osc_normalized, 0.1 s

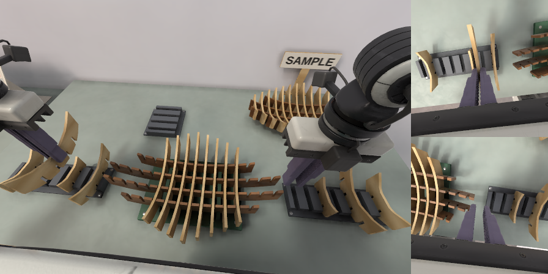R 326 -171 120, 0 1 -100, 0 -100 -1, 17. L 324 367 139, 0 1 -100, 0 -100 -1, 5. Base. Camera 145 7 470, 62 6 -78, 9 -100 0

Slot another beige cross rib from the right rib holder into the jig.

[0.002, -0.125, 0.003, 0.000, 0.000, 0.000, 0.74, -0.001, -0.146, 0.001, 0.000, 0.000, 0.000, 1.00, 0.000, 0.000, 0.000]
